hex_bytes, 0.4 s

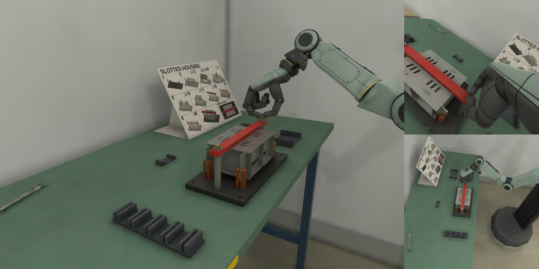R 184 259 883, -6 98 -19, -93 1 36, 1, tips 22 41 129, 24 68 130, 8 53 78, -13 51 69. Base. Camera 390, -1 33 94, 100 2 0

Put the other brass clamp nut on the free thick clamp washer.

7FB8067F77F080585AFA17FD7C48137FA84181F800800800800800800800800800
